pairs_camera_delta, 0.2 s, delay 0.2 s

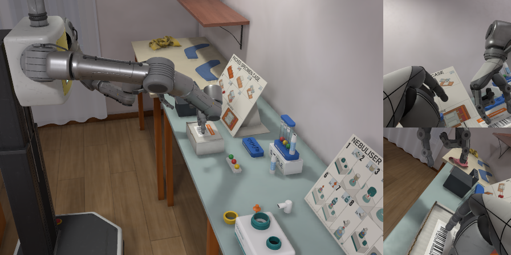R 42 -3 1826, -5 87 49, -17 -49 86, 33, tips 13 17 134, 16 85 136, 7 47 80, -11 43 71. L -65 -122 1873, 66 73 18, -75 65 16, 39, tips 12 -13 134, 16 -89 135, 7 -47 81, -11 -44 71. Base. Camera 965, 0 -88 -48

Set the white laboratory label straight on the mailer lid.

R: position x=-9 y=+12 z=+4 rotation rx=+0.1 ry=-0.2 rz=+0.2 grip=+1 thumb thumb_x=+0 thumb_y=+0 thumb_z=+0 index index_x=+0 index_y=+0 index_z=+0 middle middle_x=+0 middle_y=+0 middle_z=-1 ring ring_x=+0 ring_y=+0 ring_z=+0 | L: position x=-1 y=+0 z=+0 thumb thumb_x=+1 thumb_y=+0 thumb_z=+0 index index_x=+0 index_y=-1 index_z=-1 middle middle_x=+0 middle_y=+0 middle_z=-1 ring ring_x=+0 ring_y=+0 ring_z=-1 | base forward=+0 left=+0 turn_left=+0.0
